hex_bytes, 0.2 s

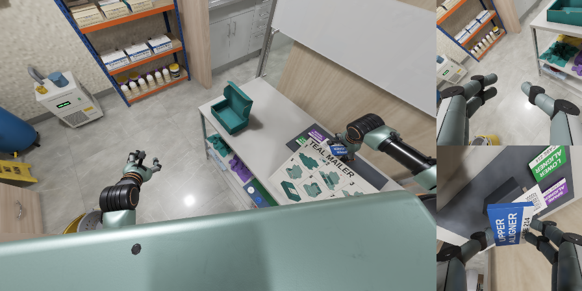R 561 630 345, 37 91 16, -5 -15 99, 49, tips 0 -32 145, 12 38 146, -12 31 147. L -284 570 274, -10 61 79, 89 40 -19, 36, tips 0 27 145, 12 -26 146, -12 -26 146. Base. Head -7 60. Camera 806, 0 86 50, 100 0 0

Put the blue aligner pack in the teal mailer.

80D820808800800800BB88008008008008008008008008007FF7FE8247E1807803B868008008008008008008008008009FA886914800800
